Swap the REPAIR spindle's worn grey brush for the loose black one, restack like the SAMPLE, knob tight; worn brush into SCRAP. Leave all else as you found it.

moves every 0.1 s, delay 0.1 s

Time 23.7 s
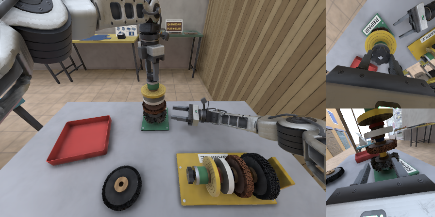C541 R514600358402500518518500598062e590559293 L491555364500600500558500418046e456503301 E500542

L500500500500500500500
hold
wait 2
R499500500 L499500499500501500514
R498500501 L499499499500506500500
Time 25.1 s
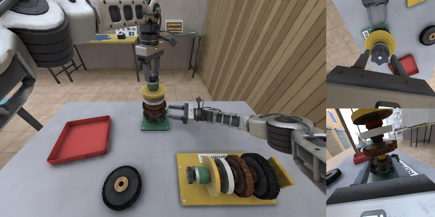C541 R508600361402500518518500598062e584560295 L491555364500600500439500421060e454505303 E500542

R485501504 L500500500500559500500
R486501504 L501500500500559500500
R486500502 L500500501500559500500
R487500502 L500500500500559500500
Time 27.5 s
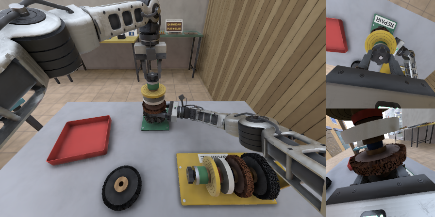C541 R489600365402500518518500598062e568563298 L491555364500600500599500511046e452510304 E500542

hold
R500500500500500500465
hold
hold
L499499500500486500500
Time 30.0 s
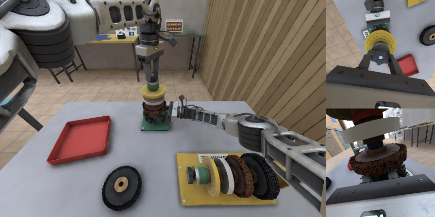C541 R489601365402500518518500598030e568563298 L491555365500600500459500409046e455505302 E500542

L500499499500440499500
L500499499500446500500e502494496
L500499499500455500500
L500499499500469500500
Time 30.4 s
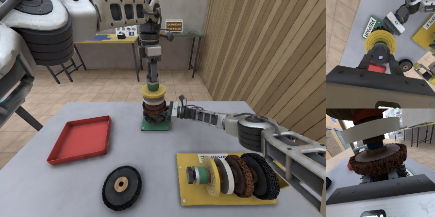C541 R489600365402500518518500598030e568563298 L491555364500600500547500412046e456503302 E500542

L500499500500486500500
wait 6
L500498500
hold
hold
L500498500501500500514
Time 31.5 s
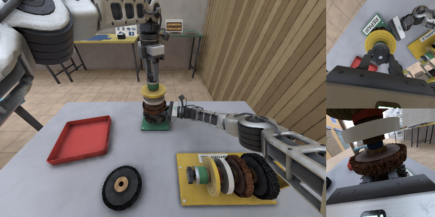C541 R489600365402500518518500598030e568563298 L491555364500600500557500418046e456503302 E500542

L500498500501504500500
L500500499500525500500
L500502499499548500500
L500501500499557500500
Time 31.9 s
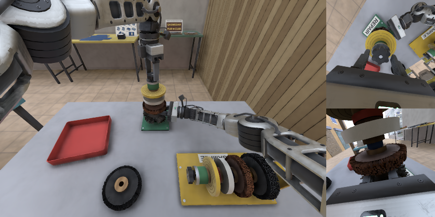C541 R489601365402500518518500598030e568563298 L491554365500600501543500410060e456503302 E500542

L500500500500559500500
L500500500500559500500
L500501500500559500500
L500501500500559500500
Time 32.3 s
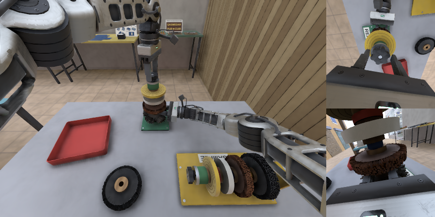C541 R489600365402500518518500598030e568563298 L491554364500600500458500409060e455505302 E500542

L500500500500559500500
L500500500500559500500
L500500500500559500500
L500500500500559500500
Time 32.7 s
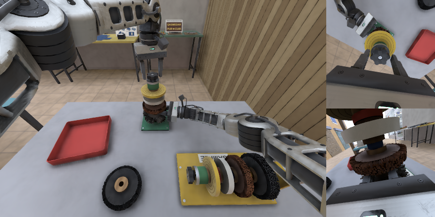C541 R489600365402500518518500598030e568563298 L491555364500600500401500487060e454506303 E500542

L500500500500559500500
L500500500500559500500
L500500500500559500500e499499499
L500500500500559500500
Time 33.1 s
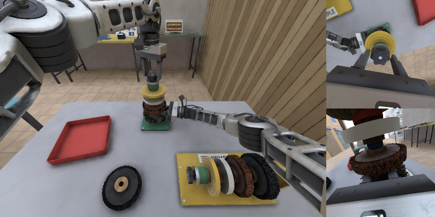C541 R489600365402500518518500598030e568563298 L491555364500600500421500561060e454507304 E500542

L500500500500559500500
L500500500500559500500
L500500500500559500500
L500500500499559500500
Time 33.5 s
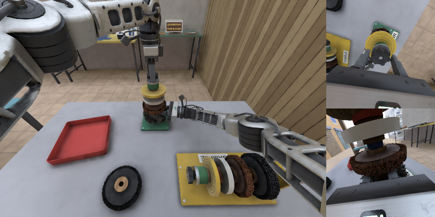C541 R489600365402500518518500598030e568563298 L491554364500600500498500600060e453508304 E500542

L500500500499559500500
L500500500500559500500
L499500500500558500500
L500500500500551500500
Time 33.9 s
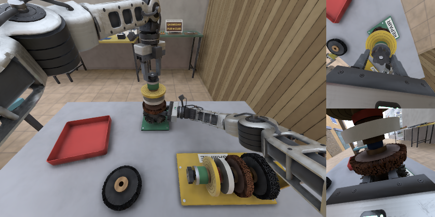C541 R489600365402500518518500598030e568563298 L491554364500600500577500564060e453509304 E500542

L500501500500541500500
L500500500500523500500
L500500500500508500500
hold
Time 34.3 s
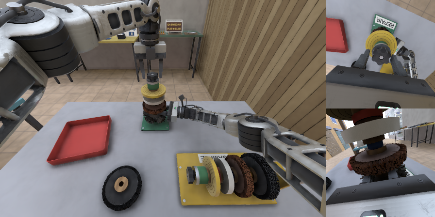C541 R489600365402500518518500598030e568563298 L491555364500600500600500509060e452510304 E500542

hold
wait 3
L500501500
hold
hold
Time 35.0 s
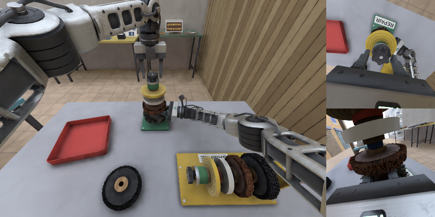C541 R489600365402500518518500598030e568563298 L491555364500600500600500508060e452510304 E500542

hold
L500500500500499500480
L500500500500495500500
L500500500500475500500
L499500500500453500500
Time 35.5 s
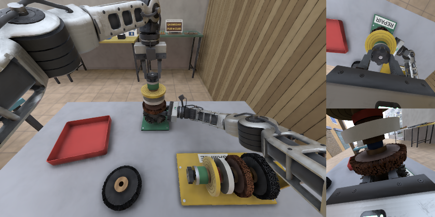C541 R489600365402500518518500598030e568563298 L492555364500600500599500511046e452510304 E500542

L499500500500443500500
L499500500500440500500e502495499
L498500500499440500500
L498500500500440500500
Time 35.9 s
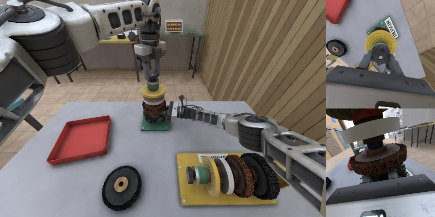C541 R489600365402500518518500598030e568563298 L492555364500600500562500578046e453509304 E500542

L498500500500440500500
L498500500500440500500
L498500499500441500500
L498500499500441500500
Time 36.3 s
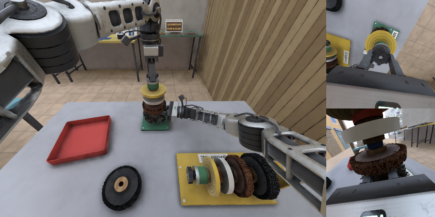C541 R489600365402500518518500598030e568563298 L492555365500600500478500597046e453508304 E500542

L498500499500440500500
L498500499500440500500
L498500499500440500500
L498500499500440500500e501494498
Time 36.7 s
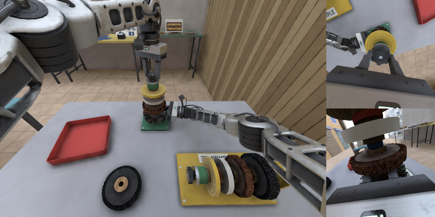C541 R489600365402500518518500598030e568563298 L491555365500600500410500544046e454507303 E500542

L499500499500440500500
L499500499500441500500
L499500499500441500500
L499500499500440500500
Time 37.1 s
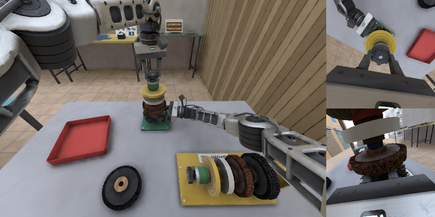C541 R489600365402500518518500598030e568563298 L491554365500600500410500457046e455505303 E500542

L499499499500440500500
L499498499500441500500
L499498499500441500500
L499497499500442500500
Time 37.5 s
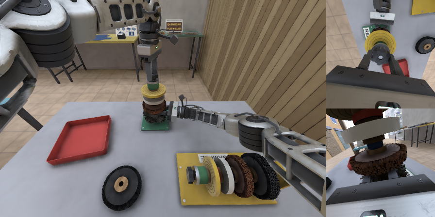C541 R489600365402500518518500598030e568563298 L491554365500600500477500403046e455504302 E500542

L499496500500448500500
L499496500500458500500
L499496500500476500500
hold
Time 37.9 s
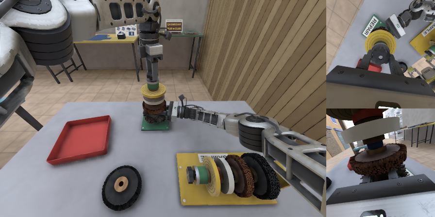C541 R489600365402500518518500598030e568563298 L491554364500600500551500414046e456503302 E500542

hold
L500500500
hold
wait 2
L500498500500500500514
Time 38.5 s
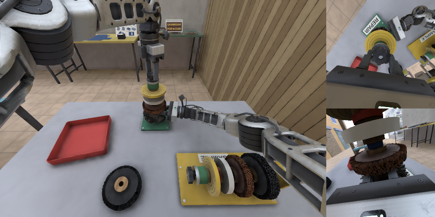C541 R489600365402500518518500598030e568563298 L491554365500600500557500418046e456503302 E500542

L499496500500505500500
L500497500500526500500
L500500500500547500500
L500501500500557500500
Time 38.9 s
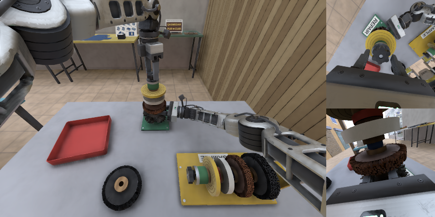C541 R489600365402500518518500598030e568563298 L491553365500600500542500409060e456503302 E500542

L500501500500559500500
L500501500500559500500
L500501500500559500500
L500500500500559500500
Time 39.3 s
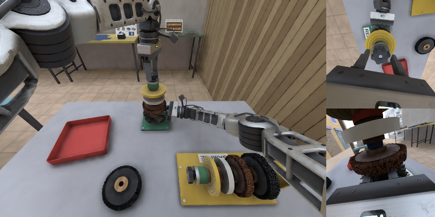C541 R489600365402500518518500598030e568563298 L491553365500600500457500409060e455505303 E500542

L500500500500559500500
L500500500500559500500
L500501500500559500500
L500501500500559500500
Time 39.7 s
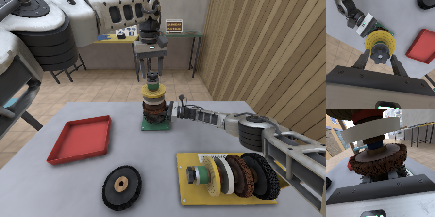C541 R489600365402500518518500598030e568563298 L491554365500600500401500488060e455507303 E500542

L500500500500559500500
L500500500500559500500
L500501500500559500500
L500501500500559500500
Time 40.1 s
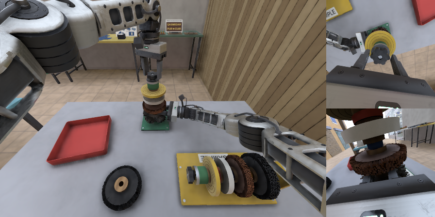C541 R489600365402500518518500598030e568563298 L491554365500600500429500570060e454508304 E500542

L500500500500559500500
L500500500500559499500
L500500500500559500500e499499500
L500500500500559500500
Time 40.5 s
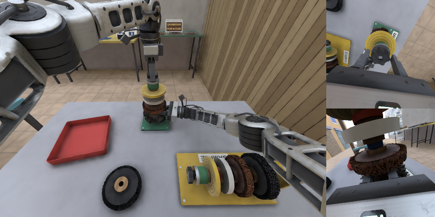C541 R489600365402500518518500598030e568563298 L491554365500600500499500600060e453509304 E500542

L501500500500559500500
L499501500500559500500
L499501500500557500500
L500501500499550500500
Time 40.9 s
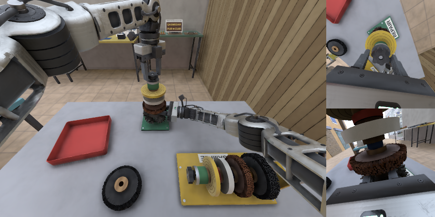C541 R489600365402500518518500598030e568563298 L491554365500600500578500563060e453509304 E500542

L501500500500541500500
L500500499500524500500
L499500500
hold
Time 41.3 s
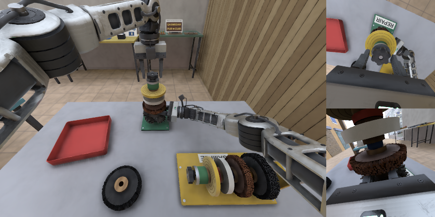C541 R489600365402500518518500598030e568563298 L491554364500600500600500509060e452510304 E500542

hold
L500500500500499500480
L500500500500495500500
L500500500500475500500
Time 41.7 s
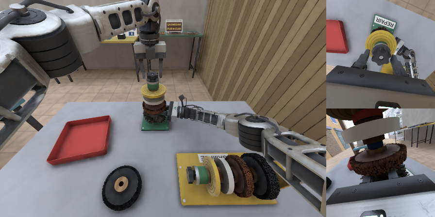C541 R489600365402500518518500598030e568563298 L491554365500600500600500508060e453510304 E500542

L499500500500453500500
L499499500500443501500
L499499500500441501500
L499499500500440500500e501495498
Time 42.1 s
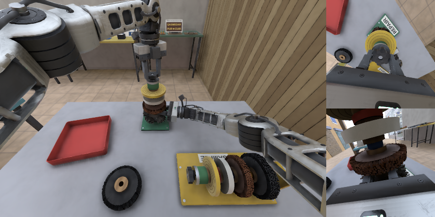C541 R489600365402500518518500598030e568563298 L492554365500600500578500562046e453510304 E500542

L499499500500440500500
L499499500500441501500
L499499500500441500500
L499499500500441500500
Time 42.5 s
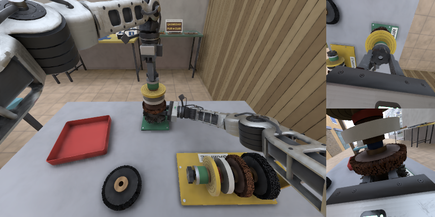C541 R489600365402500518518500598030e568563298 L492554365500600500500500600046e454508304 E500542

L499499500500441500500
L499499499500441500500
L499499499499440500500
L499500499499441500500
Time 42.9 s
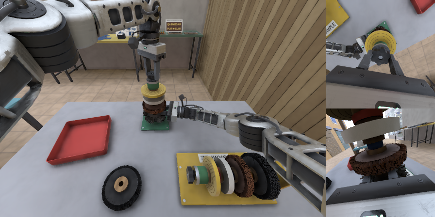C541 R489600365402500518518500598030e568563298 L491554365500600500422500562046e453507303 E500542

L499500499500441500500
L499499499500441500500
L499499499500441500500e502494498
L499499499500441500500
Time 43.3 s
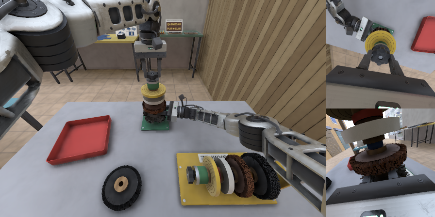C541 R489600365402500518518500598030e568563298 L491554365500600500403500478046e454506303 E500542

L499499499500441500500
L499499499500440500500
L499498500500440500500
L499498500500441500500
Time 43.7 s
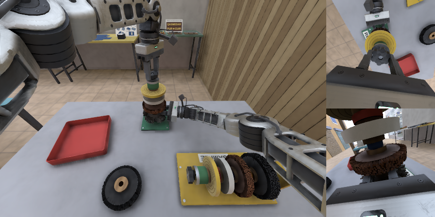C541 R489600365402500518518500598030e568563298 L491554365500600500457500410046e455505302 E500542

L499497500500443500500
L499496500500449500500
L499496500500459500500
L499496500500476500500
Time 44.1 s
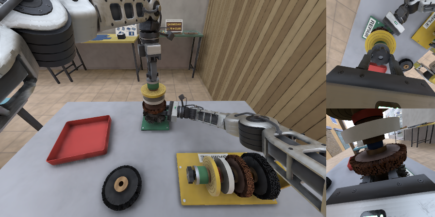C541 R489600365402500518518500598030e568563298 L491554365500600500539500408046e456504302 E500542

hold
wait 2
L500500500
hold
hold
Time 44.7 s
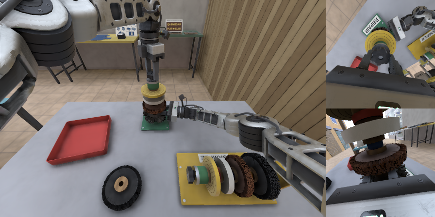C541 R489600365402500518518500598030e568563298 L492554365500600500557500418046e456504302 E500542

hold
L499498500500500500514
L499496500500505500500
L499496500500526500500
L500499500500548500500
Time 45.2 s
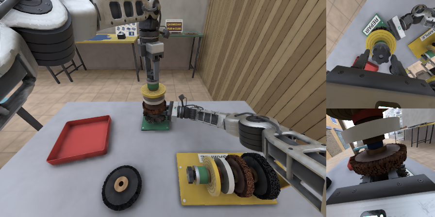C541 R489600365402500518518500598030e568563298 L491553365500600500550500414060e456504302 E500542

L500501500500557500500
L500501500500558500500
L501501499500559500500
L500501500500559500500
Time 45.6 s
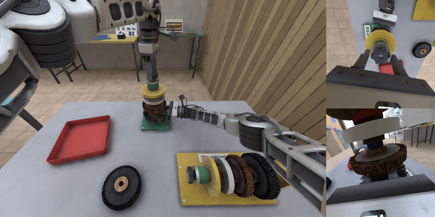C541 R489600365402500518518500598030e568563298 L491553365500600500468500405060e455505302 E500542

L500500500500559500500
L500500500500559500500
L500501500500559500500
L500501500500559500500
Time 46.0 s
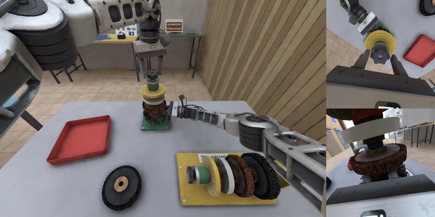C541 R489600365402500518518500598030e568563298 L491553364500600500406500466060e454506303 E500542

L500500500500559500500
L500500500500559500500
L500500500500559500500
L500501500500559500500
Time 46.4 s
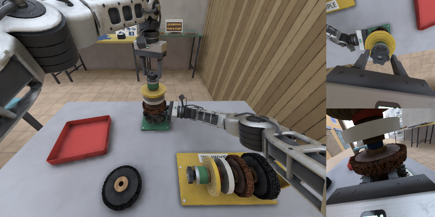C541 R489600365402500518518500598030e568563298 L491553364500600500415500552060e454507304 E500542

L500501500500559500500
L500500500500559500500
L500500500500559500500
L500500500500559500500e501498500
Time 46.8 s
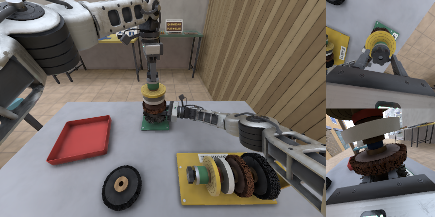C541 R489600365402500518518500598030e568563298 L491553364500600500487500599060e453508304 E500542

L500501500499559500500
L500500500500559500500
L500501500500559500500
L500500500500558500500
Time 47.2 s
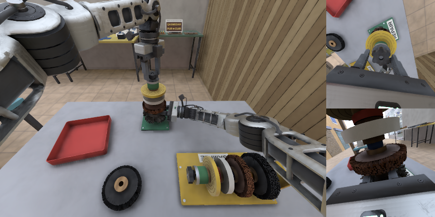C541 R489600365402500518518500598030e568563298 L491554364500600500570500572060e453509304 E500542

L500500500500551500500
L500500500500540500500
L500501500500523500500
hold
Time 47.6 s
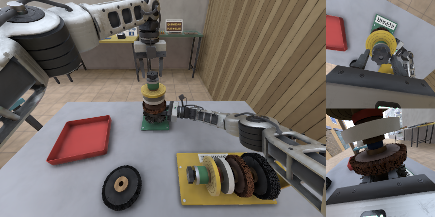C541 R489600365402500518518500598030e568563298 L491554364500600500599500511060e453510304 E500542

L500500500500501500500
hold
L500500500500500500480
hold
L500500500500496500500
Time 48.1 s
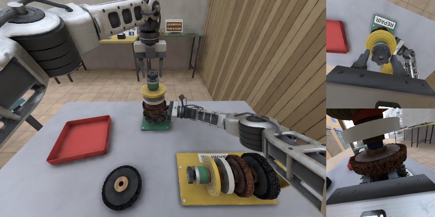C541 R489600365402500518518500598030e568563298 L491554364500600500600500508048e453510304 E500542

L499500500500475500500
L499500500500453500500
L499500500500443500500
L499500500499441500500
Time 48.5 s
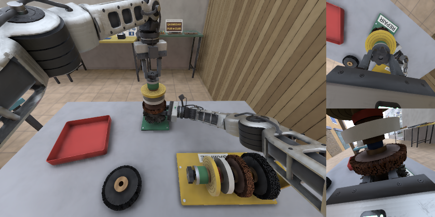C541 R489600365402500518518500598030e568563298 L492554364500600500590500543046e453509304 E500542

L499499500500440500500
L499499500500440500500
L498499500499441500500
L498499500500441500500
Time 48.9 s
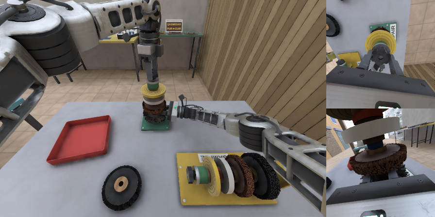C541 R489600365402500518518500598030e568563298 L492554365500600500522500597046e453509304 E500542

L498499500500441500500
L498499499500441500500e500495499
L499499499500440500500
L499500499500440500500
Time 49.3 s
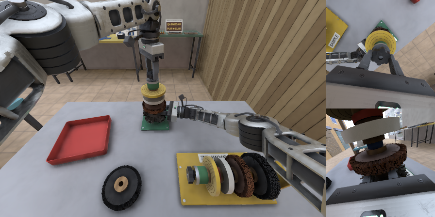C541 R489600365402500518518500598030e568563298 L492554365500600500438500579046e454508304 E500542

L499500499500441500500
L499500499500441500500
L499499499500441500500
L499499499499441500500
